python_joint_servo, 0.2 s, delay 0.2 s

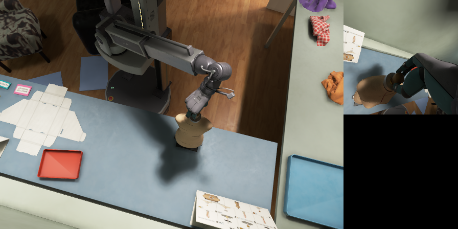R joints -80 115 278 -41 -112 79, 282 667 1243, 1 0 -100, 96 -27 1, 25, tips 14 27 122, 24 67 123, 6 66 122, -8 29 65, -17 31 56. Torso joints 627. Base. Camera 635 755 2178, -29 -18 -94, -52 86 0
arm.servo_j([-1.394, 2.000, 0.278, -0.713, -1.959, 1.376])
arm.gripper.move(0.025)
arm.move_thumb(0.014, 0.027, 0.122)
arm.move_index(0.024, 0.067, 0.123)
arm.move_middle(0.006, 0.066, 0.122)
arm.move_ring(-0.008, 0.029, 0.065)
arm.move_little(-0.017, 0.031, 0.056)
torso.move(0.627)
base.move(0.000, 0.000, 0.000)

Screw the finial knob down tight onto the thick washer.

arm.servo_j([-1.391, 2.010, 0.263, -0.693, -1.879, 1.258])
arm.gripper.move(0.024)
arm.move_index(0.025, 0.067, 0.123)
arm.move_ring(-0.008, 0.028, 0.064)
